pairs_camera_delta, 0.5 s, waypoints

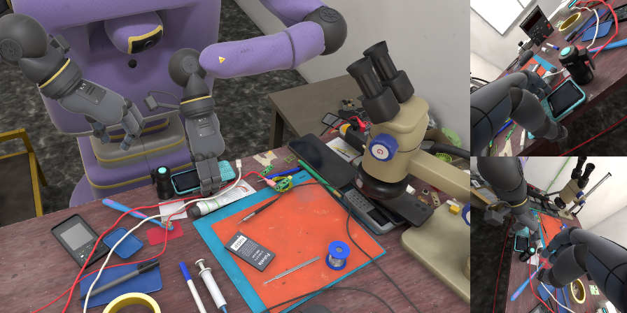R -194 -31 747, -1 71 70, 98 13 -13, 22, tips 16 21 106, 26 59 107, 7 59 107. L -62 35 879, 2 76 65, -38 -60 71, 64, tips 17 0 106, 26 -80 106, 7 -80 106. Camera 1413, 0 -72 -70

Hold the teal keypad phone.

R: position x=+0 y=+0 z=+0 rotation rx=-0.1 ry=+0.1 rz=+0.1 grip=-1 thumb thumb_x=+0 thumb_y=+0 thumb_z=+0 index index_x=+0 index_y=+0 index_z=+0 middle middle_x=+0 middle_y=+0 middle_z=+0 | L: position x=-2 y=-5 z=+3 grip=+1 thumb thumb_x=+0 thumb_y=-1 thumb_z=+0 index index_x=+0 index_y=+0 index_z=+1 middle middle_x=+0 middle_y=+0 middle_z=+1
